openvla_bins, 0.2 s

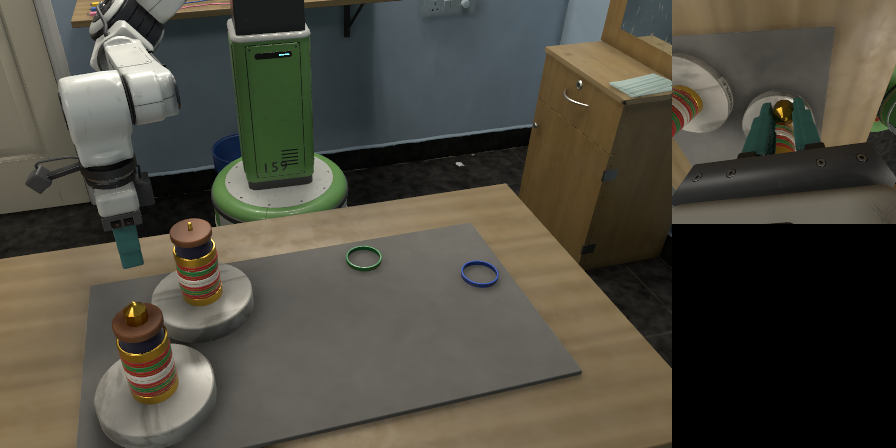R -291 39 884, 1 81 58, -38 -54 75, 24. Base. Camera 669, -1 -81 -58

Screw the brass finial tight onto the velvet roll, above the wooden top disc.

145 102 111 126 93 103 0 128 128 128
